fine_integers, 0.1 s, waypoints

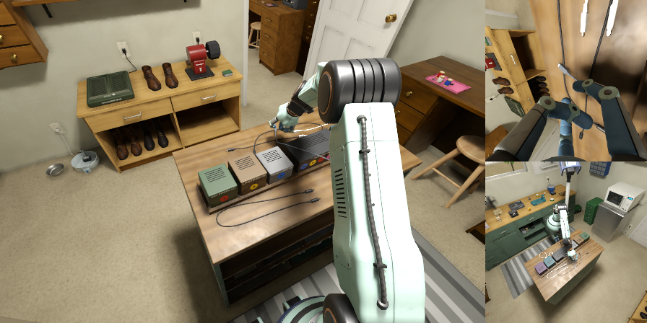R 645 -282 933, 52 -4 -85, -67 60 -43, 31, tips 0 28 103, 18 10 146, -18 11 146. Base. Camera 42 177 1527, 60 -29 -75, -43 -90 0
64521,-28225,93284,-11661,23731,-3726,3072,0,2829,10265,1791,1018,14636,-1833,1063,14643,0,0,0

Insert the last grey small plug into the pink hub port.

67571,-29489,90865,-11679,23600,-3804,3142,0,2818,10201,1864,1010,14720,-1831,994,14655,-2,-21,0
